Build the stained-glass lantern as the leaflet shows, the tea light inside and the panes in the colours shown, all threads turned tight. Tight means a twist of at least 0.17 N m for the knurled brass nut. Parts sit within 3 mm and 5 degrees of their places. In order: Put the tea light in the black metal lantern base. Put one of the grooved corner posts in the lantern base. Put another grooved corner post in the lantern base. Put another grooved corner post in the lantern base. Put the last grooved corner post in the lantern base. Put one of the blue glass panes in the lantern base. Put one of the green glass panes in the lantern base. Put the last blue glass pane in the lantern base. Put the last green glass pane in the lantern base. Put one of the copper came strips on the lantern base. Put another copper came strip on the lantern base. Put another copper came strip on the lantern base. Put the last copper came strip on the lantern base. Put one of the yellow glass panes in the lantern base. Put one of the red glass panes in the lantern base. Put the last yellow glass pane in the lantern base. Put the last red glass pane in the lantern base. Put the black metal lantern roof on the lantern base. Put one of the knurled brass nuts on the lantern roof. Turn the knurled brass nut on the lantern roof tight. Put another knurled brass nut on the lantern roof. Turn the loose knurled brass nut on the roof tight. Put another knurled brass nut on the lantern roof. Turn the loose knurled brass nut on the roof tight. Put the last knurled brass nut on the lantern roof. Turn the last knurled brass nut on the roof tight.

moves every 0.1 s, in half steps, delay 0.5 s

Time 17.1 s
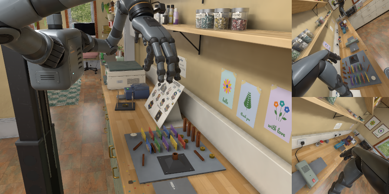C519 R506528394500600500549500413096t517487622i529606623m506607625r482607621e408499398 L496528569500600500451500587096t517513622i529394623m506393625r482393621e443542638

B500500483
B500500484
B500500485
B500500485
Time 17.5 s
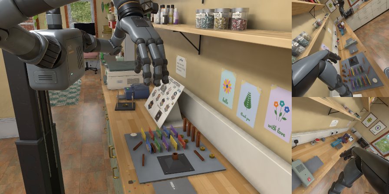C519 R499528387500600500544500410096t517487622i529606623m506607625r482607621e401499397 L498528563500600500456500590096t517513622i529394623m506393625r482393621e449542635

B500500486
B500500488
B500500489
B500500490
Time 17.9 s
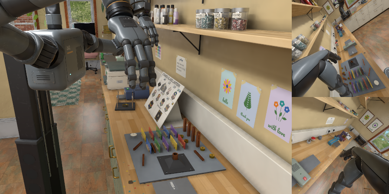C519 R492528382500600500539500408096t517487622i529606623m506607625r482607621e395499396 L500528557500600500461500592096t517513622i529394623m506393625r482393621e455542631

B500500491
B500500493
B500500494
B500500496
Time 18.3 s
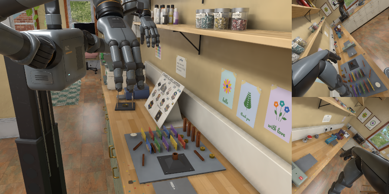C519 R487528378500600500536500407096t517487622i529606623m506607625r482607621e390499396 L501528553500600500464500593096t517513622i529394623m506393625r482393621e459542629

B500500497
hold
hold
hold
